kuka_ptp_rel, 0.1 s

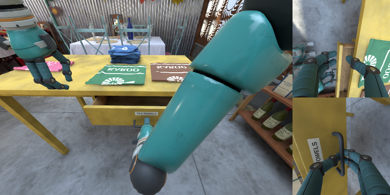R joints 85 0 -137 84 -160 77 154, 456 -2 689, 84 0 -54, -54 1 -84, 0, tips 0 -6 144, 12 6 145, -12 5 146. L joints 113 66 -125 107 -85 45 57, 476 265 898, 17 0 -99, 99 0 17, 22, tips 0 20 145, 12 -19 146, -12 -19 146. Torso joints 484. Base. Head 0 38. Camera 196 0 1052, 79 0 -62, 0 -100 0

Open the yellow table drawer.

R: PTP_REL {A1 0.58, A2 -0.49, A3 -0.32, A4 1.61, A5 0.79, A6 0.71, A7 0.98}
L: GRIP(22.3)
